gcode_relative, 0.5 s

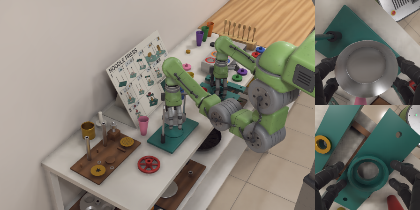R 617 -160 37, 0 0 -100, -85 53 0, 80, tips 18 -48 146, 18 48 147, -18 48 147, -18 -48 147. L 533 194 86, -9 0 -100, -85 52 8, 89, tips 18 57 147, 18 -49 147, -18 -47 147, -18 49 147. Base. Camera -477 1083 1216, 62 -49 -62, -61 -79 1

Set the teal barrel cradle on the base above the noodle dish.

T1 G91 G1 X0.0 Y0.0 Z0.0 A0.0 B0.0 C0.0 S79.7
T2 G91 G1 X-0.3 Y0.7 Z-45.4 A0.0 B0.0 C0.0 S85.4
